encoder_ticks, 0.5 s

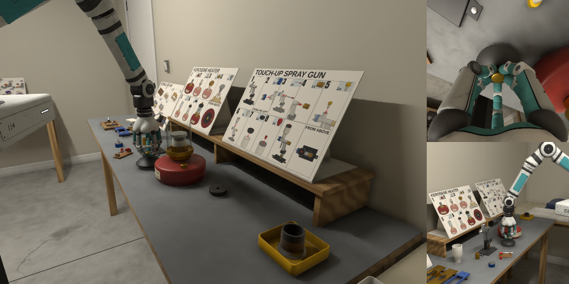R joints -45 46 105 0 29 138, 421 367 57, 0 0 -100, -3 -100 0, 20, tips 0 -17 146, 16 -5 146, 10 14 146, -11 15 146, -17 -6 146. Torso joints 778. Camera 454 -646 402, 22 93 -30, 97 -23 -1
1531,2570,3240,2046,2381,3613,20,0,-17,146,16,-5,146,10,14,146,-11,15,146,-17,-6,146,778

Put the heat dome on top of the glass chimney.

1544,2427,3271,2047,2492,3599,5,0,-4,139,0,0,136,-1,0,135,-1,0,136,0,0,136,779
